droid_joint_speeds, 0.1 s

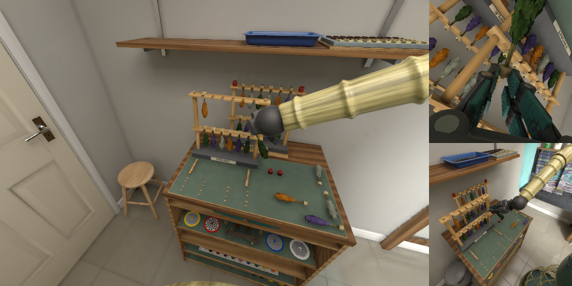R joints 137 27 48 125 -129 -51 83, 750 -14 290, 81 15 -57, -38 86 -33, 16. Torso joints 645. Camera 135 18 648, 78 17 -60, 21 -98 0

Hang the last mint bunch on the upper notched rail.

[-0.11, -0.21, 0.25, -0.03, -0.33, -0.54, 0.72, 0.87, -0.001]
